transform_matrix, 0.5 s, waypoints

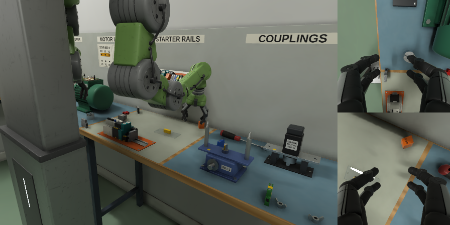R 557 -81 87, 21 20 -96, 44 -89 -9, 62, tips 19 -39 147, 18 39 147, -18 39 146, -18 -39 146. L 292 547 140, 0 0 -100, 100 0 0, 61, tips 19 38 147, 18 -39 147, -18 -39 147, -18 38 147. Base. Camera -328 -606 439, 75 58 -30, 62 -79 1
right matrix: 0.871 0.445 0.208 0.557 0.406 -0.891 0.202 -0.081 0.275 -0.091 -0.957 0.087; gripper: 0.062; thumb: 0.019 -0.039 0.147; index: 0.018 0.039 0.147; middle: -0.018 0.039 0.146; ring: -0.018 -0.039 0.146
left matrix: 0.003 1.000 -0.003 0.292 1.000 -0.003 0.000 0.547 0.000 -0.003 -1.000 0.140; gripper: 0.061; thumb: 0.019 0.038 0.147; index: 0.018 -0.039 0.147; middle: -0.018 -0.039 0.147; ring: -0.018 0.038 0.147
base: 0.000 0.000 0.000

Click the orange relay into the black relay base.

right matrix: 0.684 0.686 0.248 0.634 0.645 -0.728 0.234 -0.093 0.341 -0.001 -0.940 0.068; thumb: 0.019 -0.040 0.147; ring: -0.018 -0.040 0.146
left matrix: 0.009 1.000 -0.001 0.293 1.000 -0.009 0.002 0.547 0.002 -0.001 -1.000 0.139
